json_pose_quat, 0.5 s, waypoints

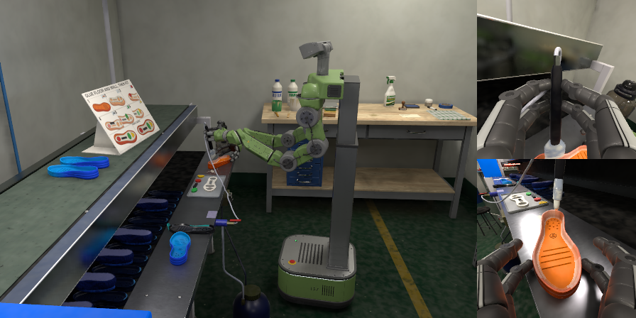R 606 -96 31, 36 87 -35, 92 -39 0, 103, tips 18 -57 146, 18 62 147, -18 45 147, -18 -45 147. L 671 24 213, 85 -52 -10, -50 -85 16, 9, tips 18 12 145, 18 -13 145, -18 -14 146, -18 13 145. Base. Camera -47 2258 869, 22 -92 -33, -97 -23 -1
{"right": {"position": [0.606, -0.096, 0.031], "rotation": [0.317, -0.683, -0.455, -0.476], "gripper": 0.103, "thumb": [0.018, -0.057, 0.146], "index": [0.018, 0.062, 0.147], "middle": [-0.018, 0.045, 0.147], "ring": [-0.018, -0.045, 0.147]}, "left": {"position": [0.671, 0.024, 0.213], "rotation": [0.234, 0.728, -0.141, 0.629], "gripper": 0.009, "thumb": [0.018, 0.012, 0.145], "index": [0.018, -0.013, 0.145], "middle": [-0.018, -0.014, 0.146], "ring": [-0.018, 0.013, 0.145]}, "base": [0.000, 0.000, 0.000]}

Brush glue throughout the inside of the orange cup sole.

{"right": {"position": [0.606, -0.095, 0.031], "rotation": [0.316, -0.683, -0.455, -0.476], "middle": [-0.018, 0.043, 0.147], "ring": [-0.018, -0.044, 0.147]}, "left": {"position": [0.673, 0.017, 0.212], "rotation": [0.229, 0.727, -0.124, 0.635], "gripper": 0.000, "thumb": [0.018, -0.010, 0.133], "index": [0.018, 0.021, 0.125], "middle": [-0.018, 0.019, 0.127], "ring": [-0.018, -0.019, 0.127]}, "base": [0.000, 0.000, -0.001]}
